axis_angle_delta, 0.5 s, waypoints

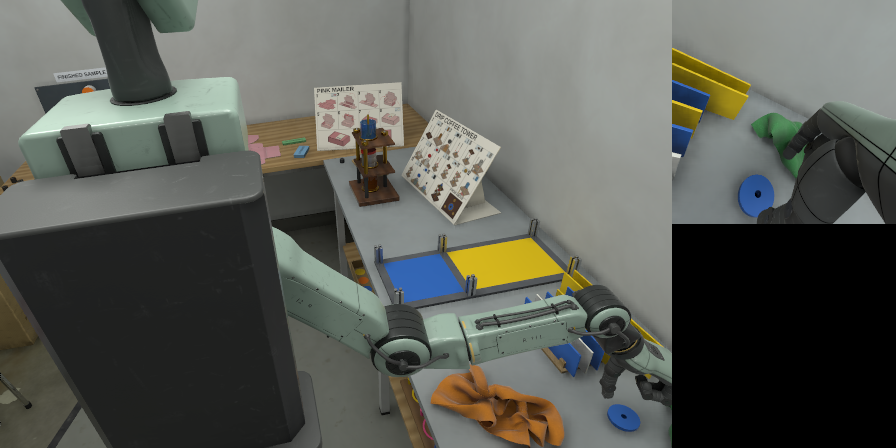R -31 -748 89, 0 1 -100, -29 -96 -1, 46, tips 19 12 149, 19 101 150, 8 52 90, -13 48 80. Base. Camera -486 -126 885, 83 -12 -54, -18 -98 -7

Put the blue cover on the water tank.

position: -0.3 0.0 -5.8; rotation: -0.99 0.16 0.00 0.6; gripper: 4.6; thumb: 0.0 0.0 0.0; index: 0.0 -0.1 0.0; middle: 0.0 0.0 -0.1; ring: 0.0 0.0 -0.1
base: 0.0 0.0 0.0
